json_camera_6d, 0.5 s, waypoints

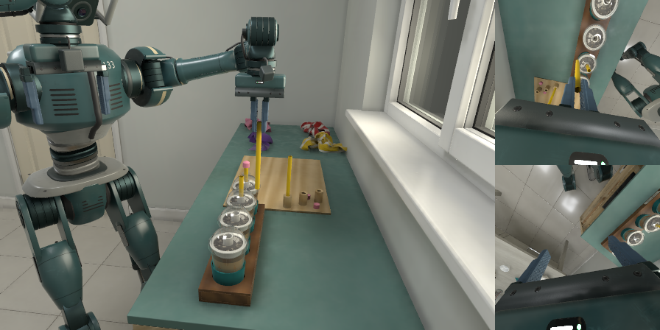R -327 -99 632, -1 93 36, 70 -25 67, 110. L 28 -92 801, -2 93 36, -99 -6 11, 11. Base. Camera 530, 1 -93 -36
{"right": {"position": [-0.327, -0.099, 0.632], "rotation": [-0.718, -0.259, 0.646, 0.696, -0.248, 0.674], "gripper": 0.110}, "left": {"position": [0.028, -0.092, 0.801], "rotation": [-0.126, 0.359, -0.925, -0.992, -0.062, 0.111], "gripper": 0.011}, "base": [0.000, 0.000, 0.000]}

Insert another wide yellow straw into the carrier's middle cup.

{"right": {"position": [-0.327, -0.099, 0.632], "rotation": [-0.718, -0.259, 0.646, 0.696, -0.248, 0.674], "gripper": 0.110}, "left": {"position": [-0.026, -0.077, 0.727], "rotation": [-0.126, 0.356, -0.926, -0.992, -0.062, 0.111], "gripper": 0.000}, "base": [0.000, 0.000, 0.000]}
